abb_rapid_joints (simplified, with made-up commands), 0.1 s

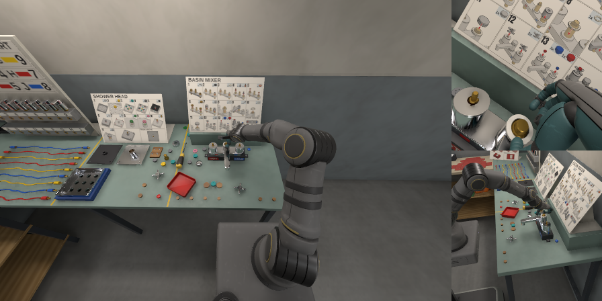R joints 16 40 35 98 -60 14 67, 583 157 916, 0 28 -96, 100 -2 0, 28, tips 13 11 91, 13 67 92, 5 36 62. Torso joints 559. Base. Head 0 50. Camera 17 159 1527, 64 0 -77, 0 -100 0
MoveAbsJ [15.6,39.6,35.4,98.3,-60.1,14.2,66.6], v10, fine, tool0;
g_MoveTo 27.8;
Set_thumb [12.6,11.3,91.1];
Set_index [12.9,67.4,91.7];
Set_middle [5.1,36.1,61.6];
Set_torso [559.1];
Set_base [0.0,0.0,0.0];
Set_head [-0.1,50.0];

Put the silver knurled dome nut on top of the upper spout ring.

MoveAbsJ [19.9,38.1,41.3,97.8,-56.0,18.2,61.5], v300, fine, tool0;
Set_thumb [12.6,11.8,91.2];
Set_index [12.9,67.8,91.8];
Set_middle [5.2,37.1,62.5];
Set_base [0.0,-0.1,0.0];
